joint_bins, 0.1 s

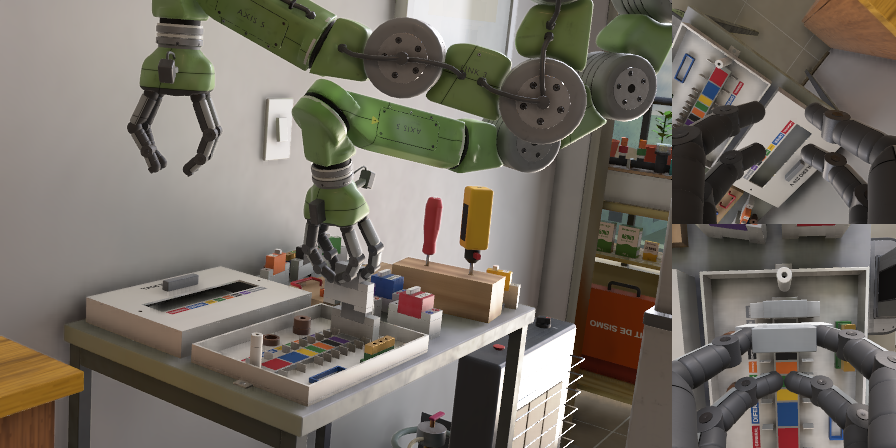R joints -55 22 26 53 106 152 -11, 380 157 960, 0 -29 -96, -100 0 0, 39, tips 18 -27 146, 18 28 146, -18 8 140, -18 -9 141. L joints 26 0 91 24 117 152 -55, 495 401 1127, -1 0 -100, 83 56 -1, 29, tips 18 23 146, 18 -22 146, -18 -22 146, -18 22 146. Torso joints 834. Base. Camera -369 1241 1313, 57 -80 -21, -80 -59 8

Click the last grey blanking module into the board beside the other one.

128 131 120 129 136 118 137 50 128 128 128 128 128 128 128 128 128 128 128 128 128 128 128 128 128 128 128 59 128 128 128 128 128 128 128 128 128 128 128 128 128 128 128 128
